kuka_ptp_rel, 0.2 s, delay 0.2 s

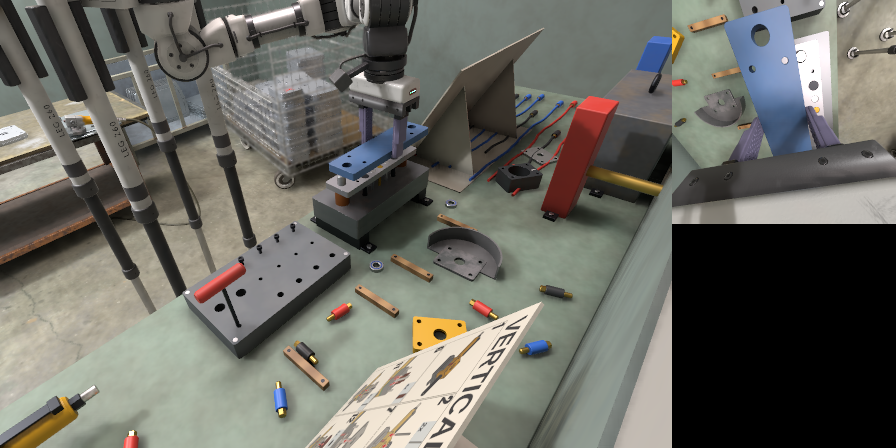R joints -50 97 79 104 81 98 48, 726 -24 1032, 0 0 -100, -97 24 0, 58. Torso joints 668. Base. Camera 966 -596 1343, -41 67 -62, 87 48 -5

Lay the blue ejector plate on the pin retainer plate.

PTP_REL {A1 -0.08, A2 -0.03, A3 0.03, A4 -0.02, A5 0.03, A6 -0.03, A7 0.10}
GRIP(44.5)
